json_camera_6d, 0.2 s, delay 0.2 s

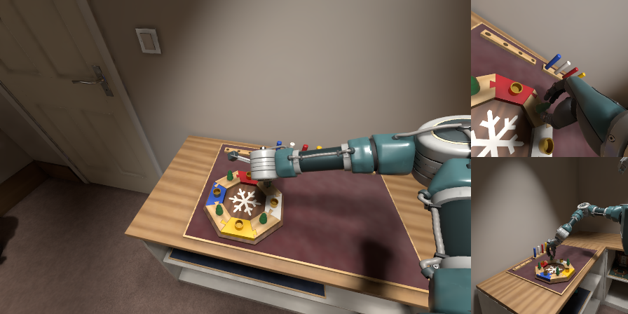R 122 79 662, 8 68 73, 46 -67 58, 26, tips 15 26 125, 24 66 125, 6 67 125, -10 42 58, -22 41 53. Base. Camera 608, 0 -72 -70
{"arm": {"position": [0.122, 0.079, 0.662], "rotation": [-0.885, -0.288, 0.367, 0.459, -0.672, 0.580], "gripper": 0.026, "thumb": [0.015, 0.026, 0.125], "index": [0.024, 0.066, 0.125], "middle": [0.006, 0.067, 0.125], "ring": [-0.010, 0.042, 0.058], "little": [-0.022, 0.041, 0.053]}, "base": [0.000, 0.000, 0.000]}

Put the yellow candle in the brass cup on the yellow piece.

{"arm": {"position": [0.128, 0.048, 0.638], "rotation": [-0.885, -0.288, 0.367, 0.460, -0.673, 0.580], "gripper": 0.042, "thumb": [0.015, 0.018, 0.124], "index": [0.024, 0.075, 0.125], "middle": [0.006, 0.076, 0.125], "ring": [-0.010, 0.041, 0.064], "little": [-0.021, 0.040, 0.058]}, "base": [0.000, 0.000, 0.000]}
